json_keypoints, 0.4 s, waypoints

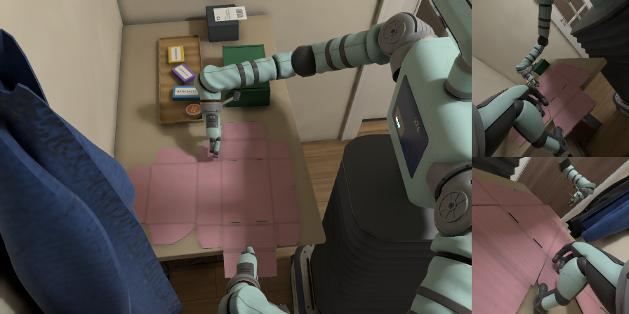R 516 -183 864, 0 14 -99, -1 99 14, 29, tips 13 11 91, 13 68 91, 5 37 63. L 432 231 947, 0 -20 -98, 0 98 -20, 29, tips 13 -10 91, 13 -68 91, 5 -37 62. Base. Camera 457 596 1881, 0 -59 -80, -100 1 -1
{"right": {"points": [515.2, -199.2, 982.7, 515.8, -207.1, 860.4, 515.6, -158.3, 867.2], "thumb": [13.1, 10.7, 90.5], "index": [13.3, 68.0, 91.3], "middle": [5.4, 36.9, 62.5]}, "left": {"points": [432.4, 255.3, 1064.1, 432.3, 255.0, 941.6, 432.3, 206.8, 951.7], "thumb": [13.3, -10.3, 91.0], "index": [13.3, -67.7, 91.3], "middle": [5.4, -36.6, 62.1]}, "base": [0.0, 0.0, 0.000]}

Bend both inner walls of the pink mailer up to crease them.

{"right": {"points": [516.2, -171.6, 983.6, 516.1, -179.2, 861.3, 516.2, -130.4, 868.2], "thumb": [13.2, 10.7, 90.5], "index": [13.5, 67.7, 91.6], "middle": [5.4, 37.0, 62.5]}, "left": {"points": [432.8, 255.7, 1063.5, 432.7, 255.5, 941.0, 432.7, 207.1, 951.0], "thumb": [13.2, -10.1, 91.0], "index": [13.5, -67.6, 91.6], "middle": [5.4, -35.8, 62.5]}, "base": [0.6, 0.7, -0.001]}
